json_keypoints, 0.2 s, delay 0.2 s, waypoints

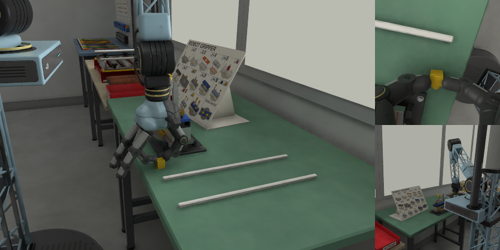R 463 -250 21, 1 0 -100, -96 -29 -1, 16, tips 0 -22 158, 30 116 164, 0 17 160, -30 116 164. Base. Camera 371 -1009 423, 20 91 -36, 98 -21 1
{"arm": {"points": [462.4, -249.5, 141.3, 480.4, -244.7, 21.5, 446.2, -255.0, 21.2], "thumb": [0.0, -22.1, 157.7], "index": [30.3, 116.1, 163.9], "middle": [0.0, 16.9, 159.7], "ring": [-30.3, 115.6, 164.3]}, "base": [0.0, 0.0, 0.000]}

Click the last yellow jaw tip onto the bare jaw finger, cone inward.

{"arm": {"points": [464.3, -249.5, 145.2, 474.0, -246.8, 25.2, 454.9, -252.5, 25.2], "thumb": [0.0, -18.9, 156.3], "index": [30.3, 113.8, 165.7], "middle": [0.0, 12.3, 158.4], "ring": [-30.3, 114.7, 165.0]}, "base": [0.0, 0.0, -0.001]}
